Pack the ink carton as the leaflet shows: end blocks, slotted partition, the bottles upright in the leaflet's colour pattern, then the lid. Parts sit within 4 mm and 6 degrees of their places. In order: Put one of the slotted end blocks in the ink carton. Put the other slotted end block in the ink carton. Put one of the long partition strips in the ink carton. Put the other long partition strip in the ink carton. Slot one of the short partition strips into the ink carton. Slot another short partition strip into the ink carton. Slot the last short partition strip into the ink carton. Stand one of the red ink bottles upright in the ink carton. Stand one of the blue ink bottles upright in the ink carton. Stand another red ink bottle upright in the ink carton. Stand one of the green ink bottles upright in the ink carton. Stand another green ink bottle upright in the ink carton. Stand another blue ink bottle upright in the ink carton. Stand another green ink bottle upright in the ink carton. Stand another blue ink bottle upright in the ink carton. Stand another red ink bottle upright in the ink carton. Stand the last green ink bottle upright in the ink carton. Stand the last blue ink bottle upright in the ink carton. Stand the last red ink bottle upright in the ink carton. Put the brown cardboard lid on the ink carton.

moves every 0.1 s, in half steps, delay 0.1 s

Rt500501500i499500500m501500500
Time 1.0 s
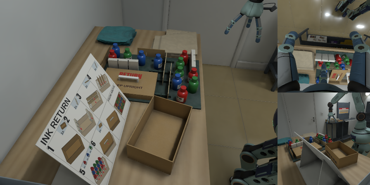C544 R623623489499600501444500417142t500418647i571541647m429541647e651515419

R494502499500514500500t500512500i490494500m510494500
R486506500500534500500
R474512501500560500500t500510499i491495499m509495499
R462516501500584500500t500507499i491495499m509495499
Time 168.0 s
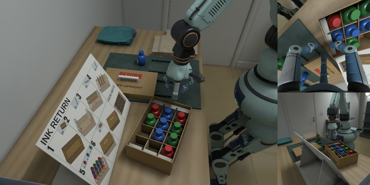C544 R534644414499600498402499478037t500473646i523513646m477513646e595521431

R527500619502524499500
R526500618502522499500
R527500619502522499500
R526500618502522499500
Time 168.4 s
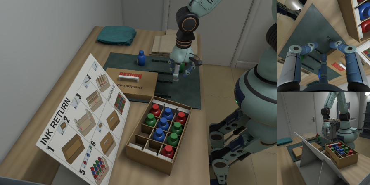C544 R540644441499600498400499496037t500473646i523513646m477513646e601518440

R526500618502524499500
R524500619502524499500
R524500619502522499500
R524502616502522499500
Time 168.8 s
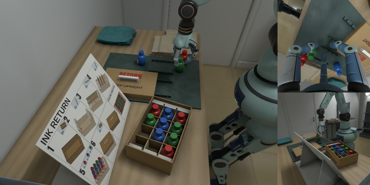C544 R546644466499600498401500513037t500473646i523513646m477513646e603518448

R519504598502518499500
R514508575503514501500
R509514547503508501500
R504516521502504499500
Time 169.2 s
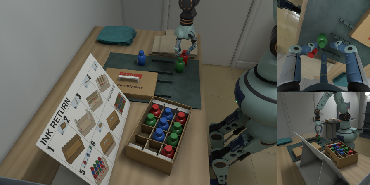C544 R550646483499600498403499524037t500473646i523513646m477513646e602519453

R500512507
R499508503
R500504500
hold
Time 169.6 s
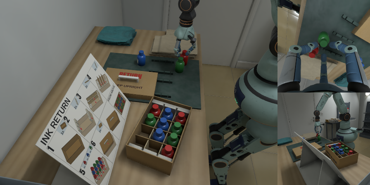C544 R550648484499600499403500525037t500473646i523513646m477513646e601520455

hold
hold
R498520501501500502500
R499540503502500503500t500505500i496498500m504497500
R499542503t500510500m508495500
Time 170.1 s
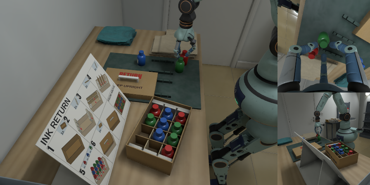C544 R550651484499600500403499525037t500473646i523513646m477513646e600521456

R498532501t500504500m505497500
R500518500t500505500i496498500m504498500
Rt500498500i496498500m503498500
Ri496498500
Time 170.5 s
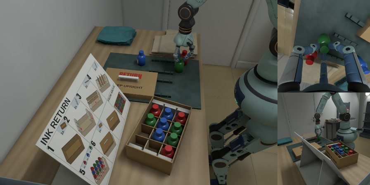C544 R550657485498600500403498525024t500481647i518511647m483510647e595523458

Rt500502499i497498499m503498499
R500496500t500507497i493496496m507496496
R500472500t500509497i491495495m509496495
R499444498
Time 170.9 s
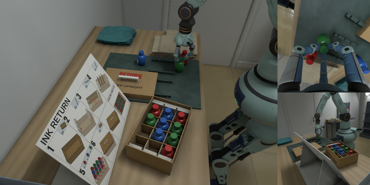C544 R550654485498600500403498525022t500481646i517510646m484508646e597522457

R498412494t500506498
R494394484m509495496
R480402456502502499500t500507497i490495495m510495495
R465430422501504497500
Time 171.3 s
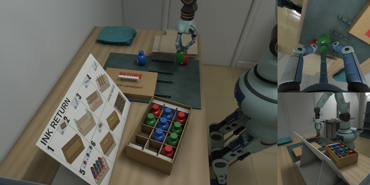C544 R549636482498600500403498525021t500482646i517510646m484508646e606517452

R454462399499504498500
R449486387500504500500
R447500384500506500500
R447502384498506501500
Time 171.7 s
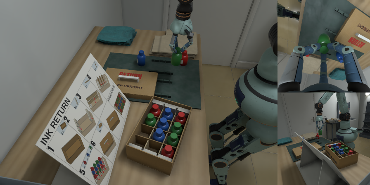C544 R537629457499600502404498529021t500482646i517510646m484508646e608515443

R446502382498506501500
R448502383
R448502383497504499500
R447502384497506499500
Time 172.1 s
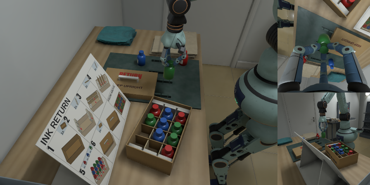C544 R526629431499600501405498532021t500482646i517510646m484508646e600518436

R447502384498506501500
R444502381498506501500
R446502382498506501500
R446502382
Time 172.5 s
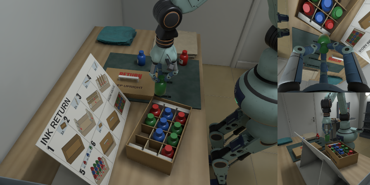C544 R514629406499600501407499536021t500482646i517510646m484508646e589525427

R448502386498504501500
R449502387498506501500
R457506404
R466510424498502501500
